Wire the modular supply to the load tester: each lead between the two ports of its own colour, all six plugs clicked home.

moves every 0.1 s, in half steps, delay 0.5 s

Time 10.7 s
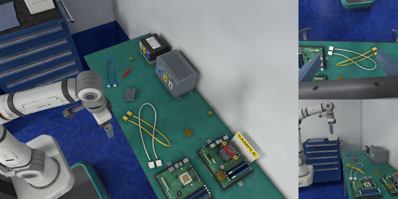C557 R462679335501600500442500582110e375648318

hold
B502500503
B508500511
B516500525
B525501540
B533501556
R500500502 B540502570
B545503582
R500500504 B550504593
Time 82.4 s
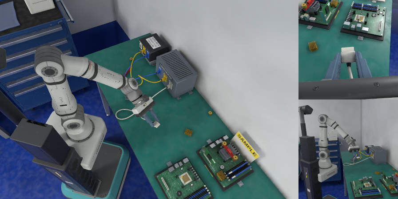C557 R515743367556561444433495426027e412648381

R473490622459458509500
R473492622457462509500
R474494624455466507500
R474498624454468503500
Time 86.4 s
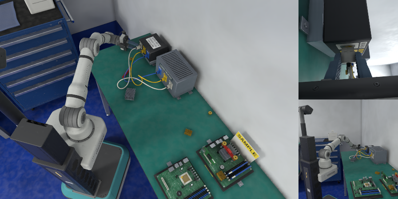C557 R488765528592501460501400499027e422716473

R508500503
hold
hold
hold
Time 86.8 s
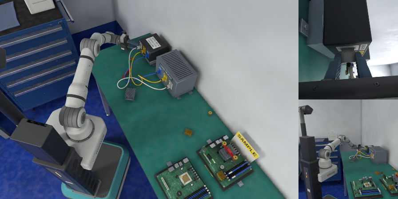C557 R489765529592501460501400499027e422717474

R508500503
R513500505
R515500504
R515500504
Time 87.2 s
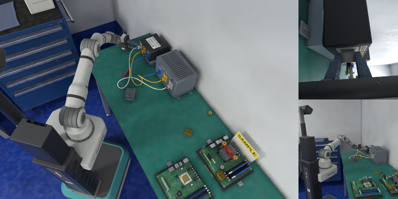C557 R490765529592501460501400500027e423718474

R515500504500496500500
R517500504
hold
hold
R510500503500498500500
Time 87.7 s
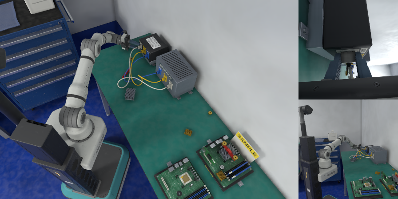C557 R490765530592501460501400500027e423718474

R504500502500500500500
R500500500
hold
hold
R500500500500500502513
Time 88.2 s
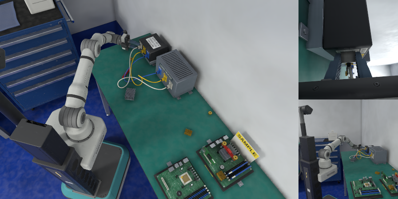C557 R490765530592501460501400500027e423719474

hold
R500500500500500500500
hold
hold
hold
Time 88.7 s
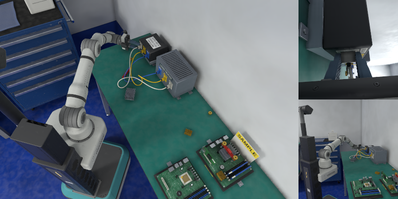C557 R490765530592501460501400500027e423718474

R496498500
R481498506
R463494512502498502500
R447476516513498513500
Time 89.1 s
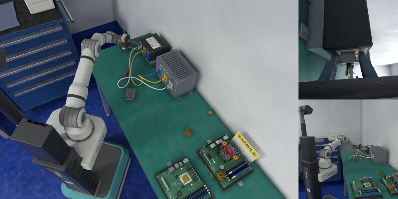C557 R491765530592501460501400500040e423718474

R443450514529498525500
R452434501542506534500
R470432485549516541520
R487436471547520541500
R493438458538520536500
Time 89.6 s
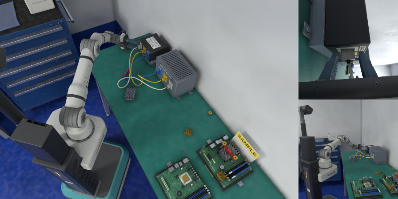C557 R487765531592502461502400499040e421718474

R499452454521514524500
R505470457507508511500
R505488473
hold
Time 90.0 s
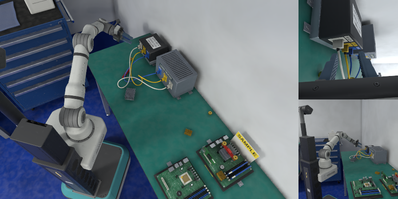C557 R477753532586533462523407472042e417701468

hold
hold
hold
hold
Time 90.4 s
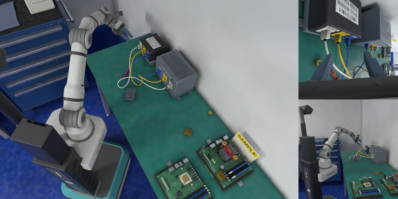C557 R477743523575555462535419454060e419686457

hold
hold
hold
hold
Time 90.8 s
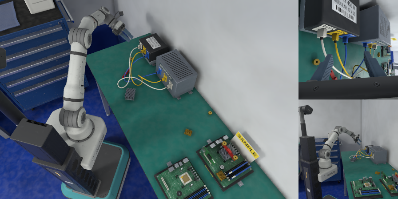C557 R477743522574555461535419453060e419685456

hold
hold
hold
hold
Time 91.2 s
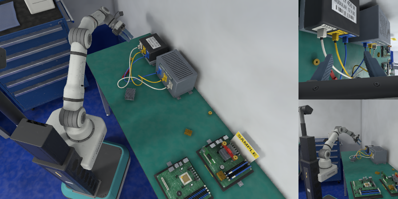C557 R477743522574554461535419454060e419685457

hold
hold
hold
hold
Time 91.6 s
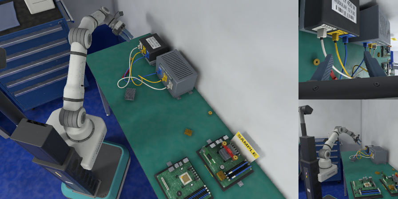C557 R477743522574554461535419454060e419685457

done
